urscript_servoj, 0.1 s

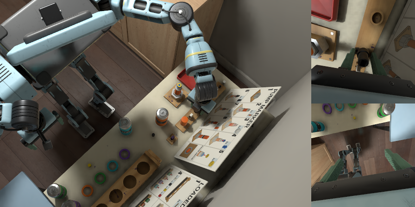R joints 24 131 36 124 139 -87 48, 333 -275 281, 0 0 -100, 0 -100 0, 110. L joints 129 30 -112 70 104 -77 129, 629 242 27, 1 0 -100, 100 4 1, 41. Torso joints 382. Base. Camera 765 -255 1328, -21 28 -94, 74 67 3
servoj([0.4249, 2.2929, 0.6242, 2.1612, 2.4290, -1.5145, 0.8326]) # right
rq_move(0) # right
servoj([2.2476, 0.5314, -1.9512, 1.2171, 1.8147, -1.3479, 2.2457]) # left
rq_move(160) # left
set_torso([0.382])
set_base([0.000, 0.000, 0.0000])

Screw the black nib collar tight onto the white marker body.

rq_move(209) # left
set_base([0.000, 0.000, 0.0001])
